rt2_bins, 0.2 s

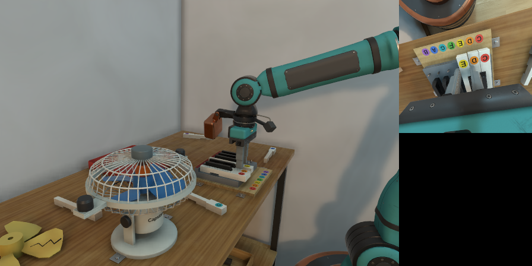R 467 13 61, 1 -1 -100, 18 98 0, 22. Camera 344 803 373, 30 -91 -27, -95 -32 2

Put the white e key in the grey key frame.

0 128 128 128 128 128 128 170
